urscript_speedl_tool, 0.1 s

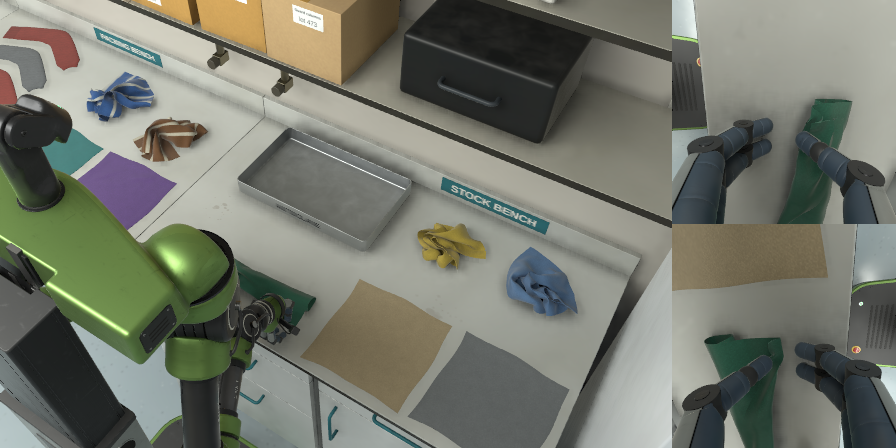R -147 1405 839, 18 94 28, -51 33 -79, 22, tips 0 -20 145, 12 19 146, -12 19 147. L -324 1405 967, 18 94 28, 51 -33 79, 22, tips 0 20 145, 12 -19 147, -12 -19 147. Base. Camera 1437, -1 77 64, 100 1 0

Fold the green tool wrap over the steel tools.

speedl(in_tool([-0.003, 0.006, -0.051, -0.07, -0.01, 0.00]), a=5) # right
rq_move(210) # right
set_thumb([0.000, 0.000, 0.000]) # right
set_index([0.000, 0.000, 0.000]) # right
set_middle([0.000, 0.000, 0.000]) # right
speedl(in_tool([0.001, -0.012, -0.050, 0.11, 0.01, 0.00]), a=5) # left
rq_move(210) # left
set_thumb([0.000, 0.000, 0.000]) # left
set_index([0.000, 0.000, 0.000]) # left
set_middle([0.000, 0.000, 0.000]) # left
set_base([0.000, 0.000, 0.00])
